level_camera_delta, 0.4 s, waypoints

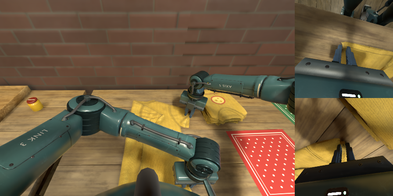R 209 508 444, 0 100 1, 86 0 -51, 14. L 133 508 138, 1 100 0, -100 1 0, 14. Base. Head 0 42. Camera 1342, 0 67 74, 100 0 0

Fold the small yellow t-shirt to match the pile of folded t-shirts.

R496506502499500500493 L495502501500500500493 B500500500 E500501
